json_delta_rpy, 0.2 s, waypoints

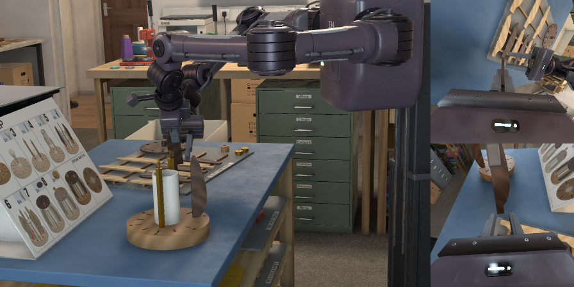R 505 -130 98, 20 78 -60, 97 -24 0, 31. L 521 -46 170, -12 -56 -82, -13 -81 58, 4. Base. Camera 668 1697 574, -14 -96 -24, -99 15 -4

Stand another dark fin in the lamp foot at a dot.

{"right": {"position": {"x": -3.5, "y": -10.9, "z": 6.6}, "rotation": {"roll": -1.5, "pitch": 4.0, "yaw": -3.0}}, "left": {"position": {"x": -10.2, "y": 27.3, "z": 10.7}, "rotation": {"roll": 4.3, "pitch": 4.5, "yaw": 10.2}, "grip": 0.00}, "base": {"forward": 0.0, "left": 0.1, "turn_left": 0.0}}
